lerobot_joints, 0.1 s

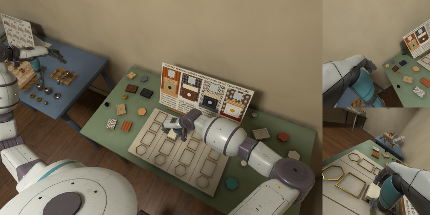R joints 91 30 -99 105 83 -42 -18, 557 106 65, 0 0 -100, 0 100 0, 44, tips 22 25 153, 34 89 155, 9 89 154. L joints 12 68 55 109 78 -106 1, 438 673 484, 0 0 -100, -100 0 0, 119, tips 21 14 152, 34 -129 154, 9 -130 154. Torso joints 521. Base. Camera 160 -197 1143, 41 35 -84, 49 -86 -13
{"right_j1.pos": 91.4, "right_j2.pos": 30.2, "right_j3.pos": -98.9, "right_j4.pos": 105.0, "right_j5.pos": 83.4, "right_j6.pos": -41.9, "right_j7.pos": -18.0, "right_grip.pos": 37, "right_thumb_x.pos": 21.6, "right_thumb_y.pos": 25.0, "right_thumb_z.pos": 153.1, "right_index_x.pos": 33.6, "right_index_y.pos": 89.0, "right_index_z.pos": 154.5, "right_middle_x.pos": 9.3, "right_middle_y.pos": 89.5, "right_middle_z.pos": 154.2, "left_j1.pos": 12.5, "left_j2.pos": 67.9, "left_j3.pos": 55.0, "left_j4.pos": 109.4, "left_j5.pos": 77.6, "left_j6.pos": -105.8, "left_j7.pos": 0.8, "left_grip.pos": 100, "left_thumb_x.pos": 21.4, "left_thumb_y.pos": 13.7, "left_thumb_z.pos": 151.9, "left_index_x.pos": 33.9, "left_index_y.pos": -129.4, "left_index_z.pos": 153.7, "left_middle_x.pos": 8.9, "left_middle_y.pos": -130.1, "left_middle_z.pos": 154.5, "t1.pos": 521.2, "forward.pos": 0.0, "left.pos": 0.0, "turn_left.pos": 0.0}

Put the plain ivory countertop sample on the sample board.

{"right_j1.pos": 90.8, "right_j2.pos": 29.9, "right_j3.pos": -99.1, "right_j4.pos": 104.3, "right_j5.pos": 83.4, "right_j6.pos": -41.9, "right_j7.pos": -18.4, "right_grip.pos": 24, "right_thumb_x.pos": 24.1, "right_thumb_y.pos": 54.7, "right_thumb_z.pos": 145.5, "right_index_x.pos": 32.0, "right_index_y.pos": 72.7, "right_index_z.pos": 150.6, "right_middle_x.pos": 8.4, "right_middle_y.pos": 75.0, "right_middle_z.pos": 149.5, "left_j1.pos": 12.5, "left_j2.pos": 67.9, "left_j3.pos": 55.0, "left_j4.pos": 109.5, "left_j5.pos": 77.6, "left_j6.pos": -105.8, "left_j7.pos": 0.8, "left_grip.pos": 100, "left_thumb_x.pos": 21.4, "left_thumb_y.pos": 13.6, "left_thumb_z.pos": 151.9, "left_index_x.pos": 33.1, "left_index_y.pos": -129.5, "left_index_z.pos": 153.6, "left_middle_x.pos": 9.0, "left_middle_y.pos": -130.1, "left_middle_z.pos": 154.5, "t1.pos": 521.2, "forward.pos": -0.2, "left.pos": 0.0, "turn_left.pos": 0.0}
